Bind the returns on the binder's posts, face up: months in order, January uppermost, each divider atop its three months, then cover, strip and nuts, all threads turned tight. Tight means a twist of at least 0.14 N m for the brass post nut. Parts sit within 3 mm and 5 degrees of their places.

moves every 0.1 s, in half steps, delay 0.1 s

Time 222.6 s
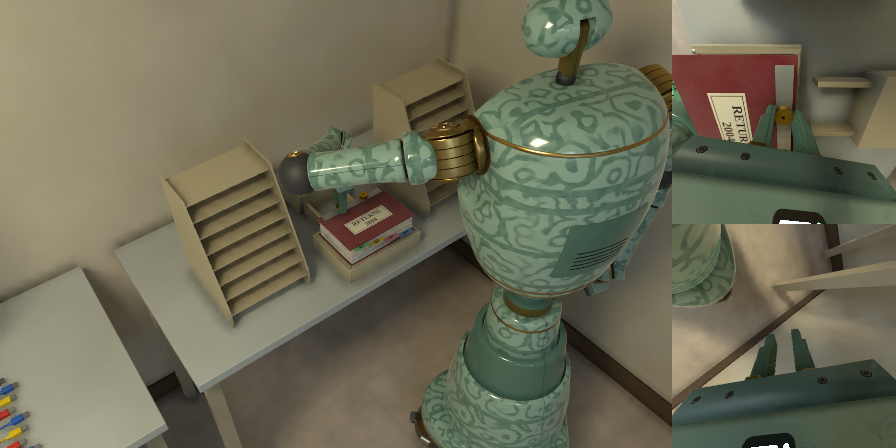C543 R662862566482585550470447579022e692749558 L488781569500600500471500596024e471698505

L500498500500614498500
L500498500502614500500
L500498500502614500500e497482507
L500498500502614500500
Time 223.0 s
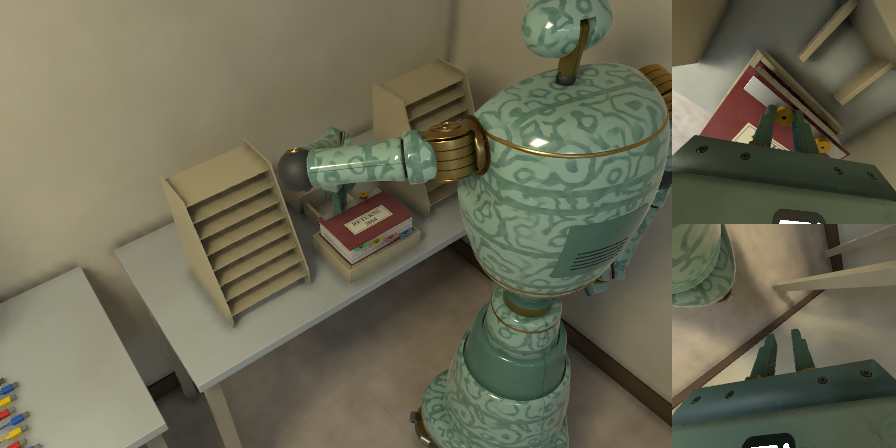C543 R662862566482585550470447579022e692749558 L488781569500600500551500586024e471696506

L500498500502614500500
L500498500502614500500
L500498500502614500500
L500498500500614500500
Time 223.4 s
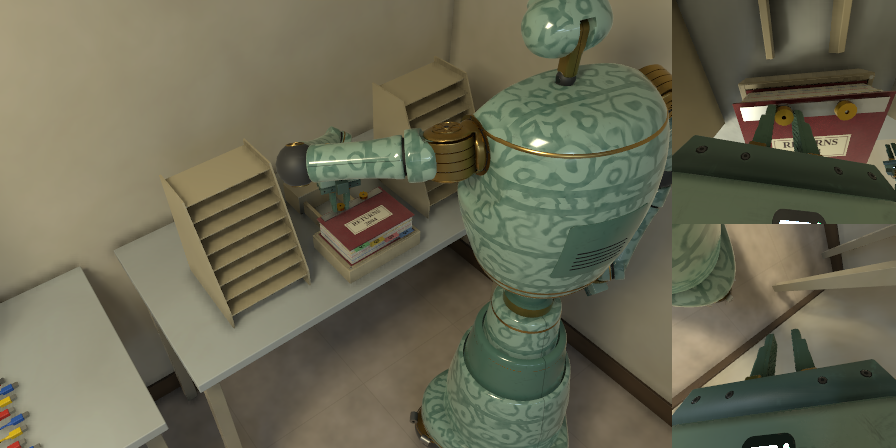C543 R662862566482585550470447579022e693749559 L488781569500600500598500521024e471693507

L500498500500614500500
L500498500500612498500
L500498500500614498500e500484508
L500498500502614500500
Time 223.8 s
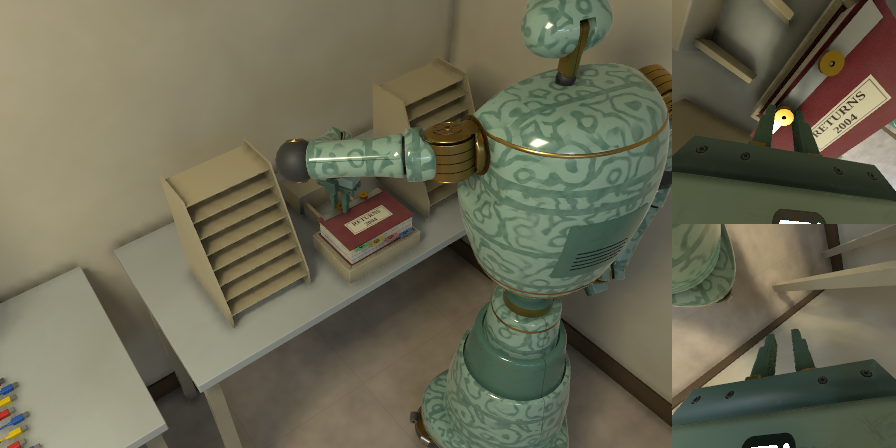C543 R662862566482585550470447579022e693749559 L488781569500600500582500442024e471691508

L500498500502614500500
L500498500500614500500
L500498500500614500500
L500496500500614500500
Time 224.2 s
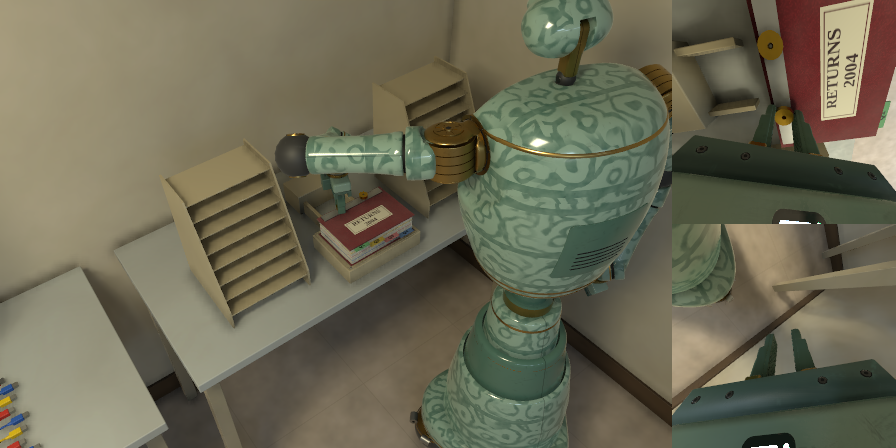C543 R662862566482585550470447579022e692749558 L488781569500600500513500401024e471689510

L500496500500614500500e500482508
L500496500500614500500
L500496498500614500500
L500496498500606500500
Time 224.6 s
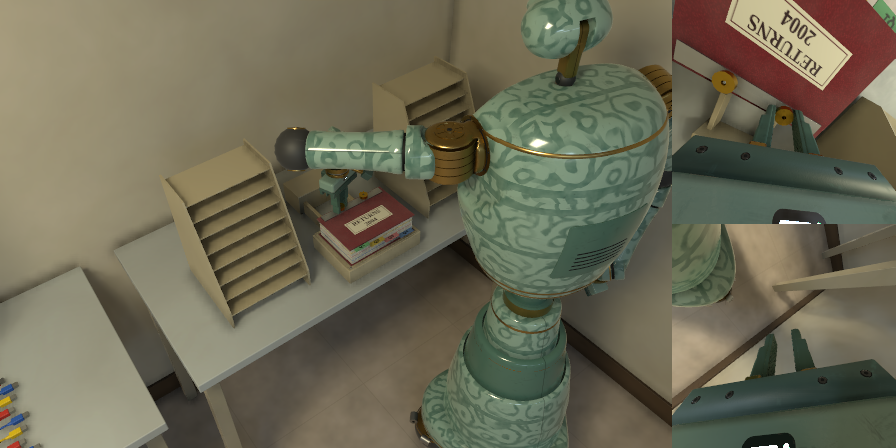C543 R662862566482585550470447579022e693749559 L488781569500600500435500424024e471686512

L500496498500568500500
L500496498500526500500
hold
hold
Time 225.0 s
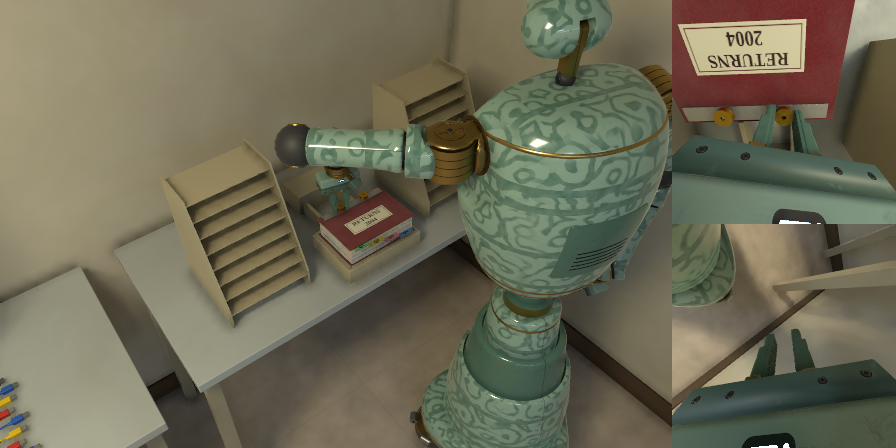C543 R662862566482585550470447579022e693749559 L488781569500600500406500465024e471685512

L500496498500452500510
L500496498500406500500
L502498498498386500500
L500500500498386500500
